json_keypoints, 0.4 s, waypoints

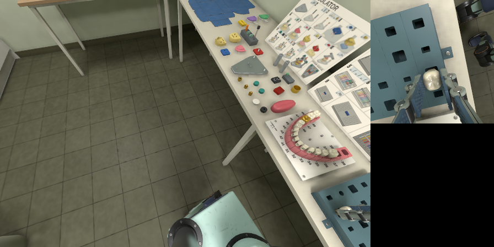R 392 -66 76, 0 0 -100, -97 23 0, 29. Base. Camera -47 193 614, 24 43 -87, 87 -49 0
{"arm": {"points": [392.1, -66.6, 195.7, 415.6, -71.8, 75.6, 368.3, -60.8, 75.7]}, "base": [0.0, 0.0, 0.000]}

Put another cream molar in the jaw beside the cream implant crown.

{"arm": {"points": [404.8, -56.8, 261.6, 427.1, -59.0, 141.6, 383.2, -53.8, 141.5]}, "base": [-0.1, -0.2, 0.000]}
